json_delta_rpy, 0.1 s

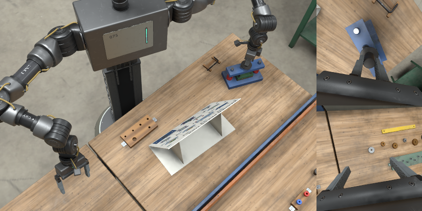R 559 -391 272, 40 -11 -91, 35 -90 26, 110. L 211 610 157, 0 0 -100, -74 67 0, 29. Base. Camera 1067 -245 1679, -45 18 -88, 36 93 1

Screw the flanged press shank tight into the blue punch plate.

{"left": {"rotation": {"roll": 0.0, "pitch": 0.0, "yaw": -12.0}, "grip": 0.00}}
